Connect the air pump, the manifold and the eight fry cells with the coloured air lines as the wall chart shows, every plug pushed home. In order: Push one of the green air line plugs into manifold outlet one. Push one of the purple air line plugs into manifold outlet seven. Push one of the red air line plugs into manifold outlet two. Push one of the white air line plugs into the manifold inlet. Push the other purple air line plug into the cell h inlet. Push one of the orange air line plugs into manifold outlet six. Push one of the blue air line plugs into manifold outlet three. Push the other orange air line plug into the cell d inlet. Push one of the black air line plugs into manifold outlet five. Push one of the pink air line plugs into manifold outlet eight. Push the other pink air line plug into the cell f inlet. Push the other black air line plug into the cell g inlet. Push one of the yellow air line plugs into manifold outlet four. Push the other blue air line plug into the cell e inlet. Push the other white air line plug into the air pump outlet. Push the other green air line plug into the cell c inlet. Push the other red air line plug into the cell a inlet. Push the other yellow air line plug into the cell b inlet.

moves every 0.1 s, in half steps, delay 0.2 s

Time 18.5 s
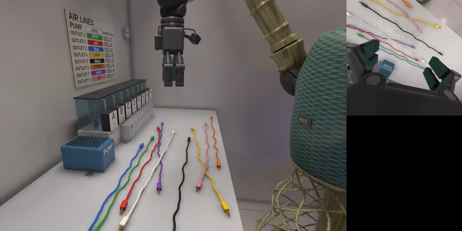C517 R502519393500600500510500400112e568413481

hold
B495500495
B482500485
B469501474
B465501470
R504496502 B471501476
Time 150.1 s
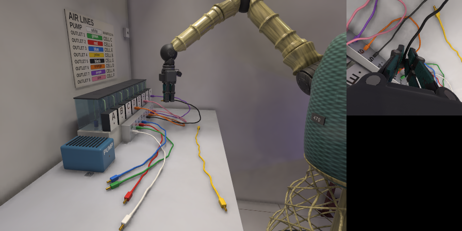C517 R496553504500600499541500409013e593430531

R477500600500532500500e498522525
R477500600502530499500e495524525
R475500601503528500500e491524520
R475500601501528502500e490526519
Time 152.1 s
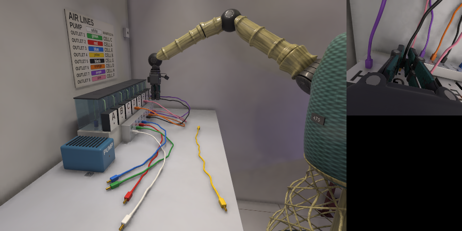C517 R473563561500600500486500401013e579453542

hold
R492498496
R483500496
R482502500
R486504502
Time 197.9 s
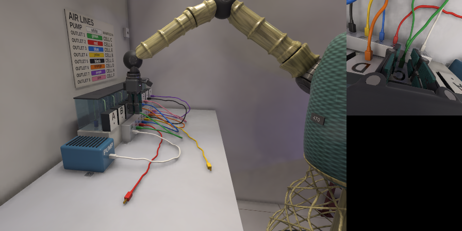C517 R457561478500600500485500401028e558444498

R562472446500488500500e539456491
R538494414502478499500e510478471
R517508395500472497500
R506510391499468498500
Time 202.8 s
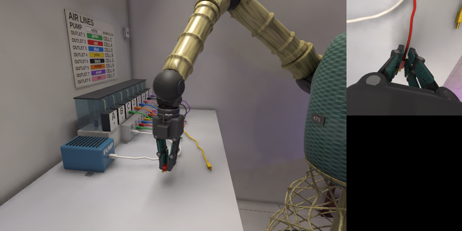C517 R501577384499600500594501465013e552443459

R521478597500550497500
R498476598500552497500
R476472593502554499500
R450468578500556500500
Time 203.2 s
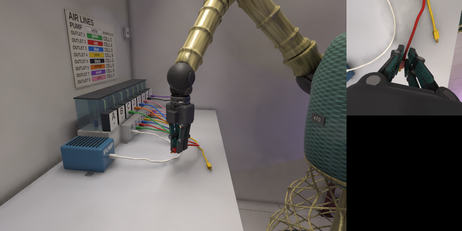C517 R508573401499600500579500439013e563431468

R430466563500556500500e506496516
R417466551502554499500e495504504
R412468544503554500500e489510493
R412468542501552502500e487512490
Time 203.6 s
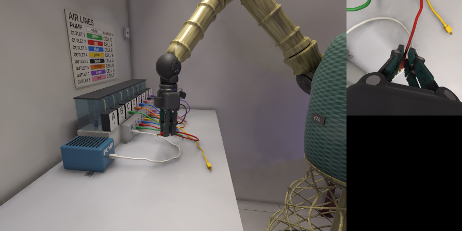C517 R496565420500600499542499409013e567427475

R414468540501548502500e484514490
R412472542501542502500e478522489
R410480539501538502500
R418502532501528502500
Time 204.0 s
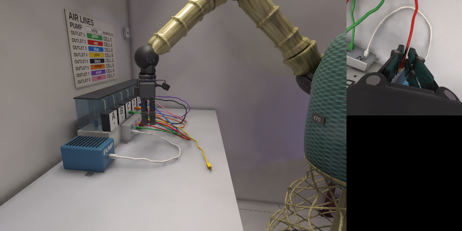C517 R476558430500600500505500400013e564430474

R430524522501518502500
R449534514501510502500
R468532506
R486518502
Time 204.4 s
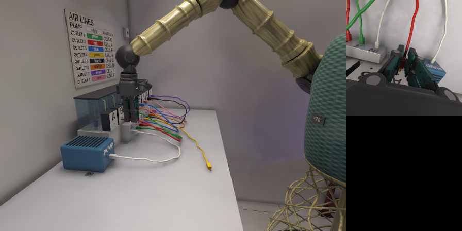C517 R460559436501600500487500401013e556439471

R497506500498500501500
hold
hold
R493496498
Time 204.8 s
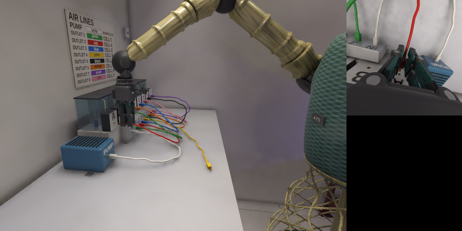C517 R456563436500600500485500401013e553443470

R485496497
R482502500
R483506501
R488504502
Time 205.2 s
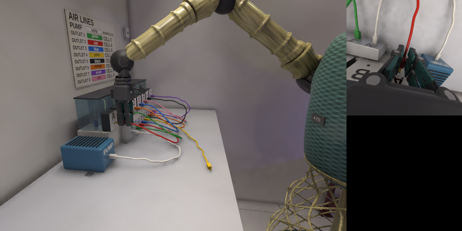C517 R454563436500600500485500401013e552444470

R493500501
hold
hold
R497498500
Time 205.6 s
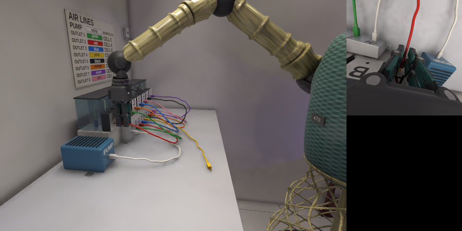C517 R452564436500600500485500401013e550446470

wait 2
R493498501
R486498502
R478498502
R478498502
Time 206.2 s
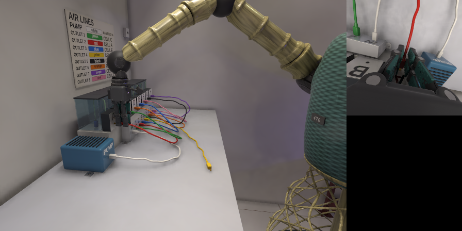C517 R451564437501600500485500401013e550447470

R480500504
hold
hold
R493498501
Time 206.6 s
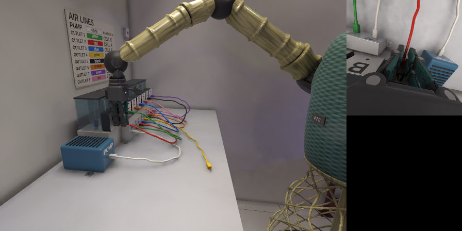C517 R449564437501600500486500401013e549449470

R497498500500500503515
hold
hold
R502500499
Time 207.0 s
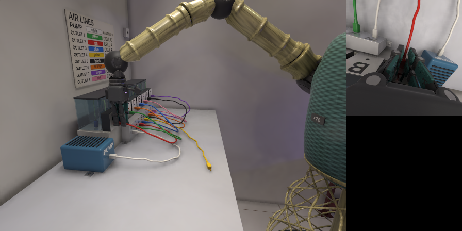C517 R449563437501600500486500401018e549448470

R504498499
R516480497
R530460496
R555446491e543442511
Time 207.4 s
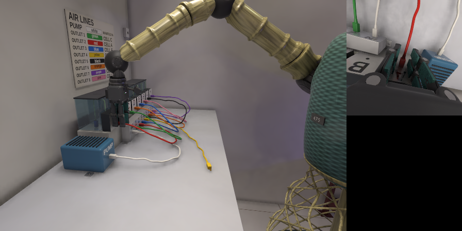C517 R449563437500600500486500401028e549448470

R575452487500498500500e551434512
R583470481500486500500e551442512
R585490474502472499532e543456514
R584500469502462499500
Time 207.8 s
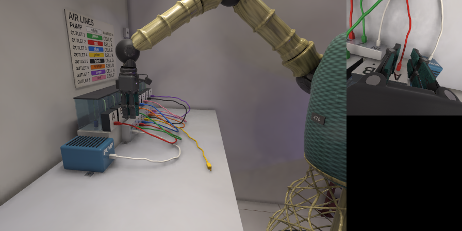C517 R462553435499600500488500401028e558436471

R582502468500456497500
R582502468499450498500
R581502466499444498500
R581502466502442499500e523484530
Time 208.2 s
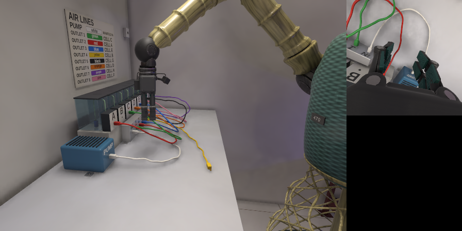C517 R481553428500600500518500402060e567427475

R583502465502440499500e521488532
R581508466499438498500
R581514466499436498500
R578524469500436497500
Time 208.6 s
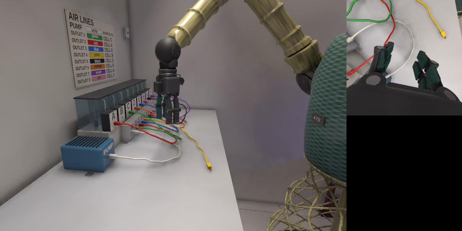C517 R499554421499600501559501420060e573423480

R574534470502440499500
R571544470500442500500
R567550471499444498500e478520508
R566552473499448498500e474522503
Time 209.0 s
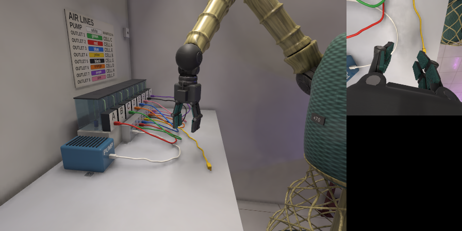C517 R516560414499600501590501456060e574423484

R565552475499452498500
R556544477500460500500
R543534480500468500500
R524518491499482498500
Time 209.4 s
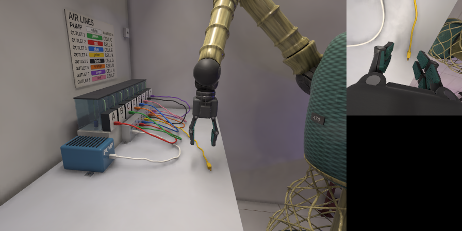C517 R531571408499600500600501494060e569426483

R509506498499494498500
hold
hold
R497522500500500500467
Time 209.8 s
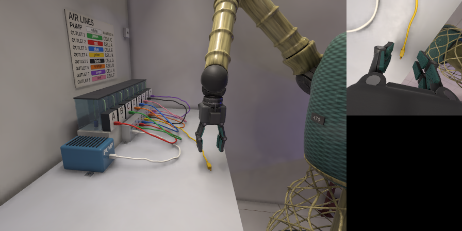C517 R535575407500600500600500506060e567428481

R494548502
R494562502e469528472
R497560500500498500500e470528470
R500546500e477522472
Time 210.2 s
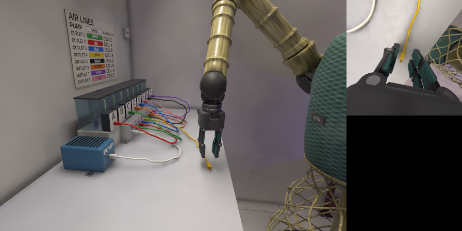C517 R534582407500600500600500506027e565430478

R500530500e485512479
R502516499e493506488
Re498502494
R501504502500500500490
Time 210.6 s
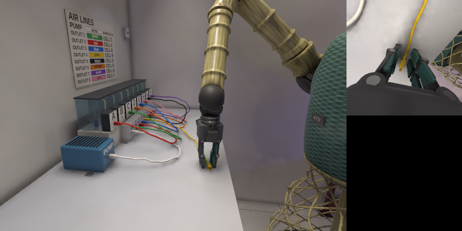C517 R534590407500600500600500507027e559435473

R501504502500500500473
hold
hold
hold
hold
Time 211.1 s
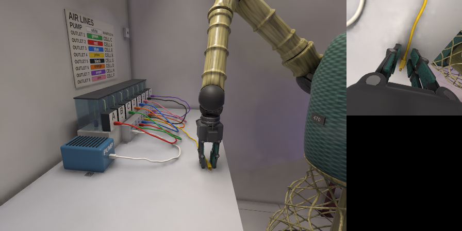C517 R534590407500600500600500507027e559435472

hold
hold
hold
hold
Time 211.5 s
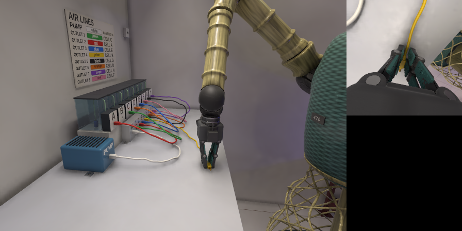C517 R534590407500600500600500507013e559435472

R500476500
R497446500500504500500
R489420509500516500500e540468548
R474410519500528500500e546464555
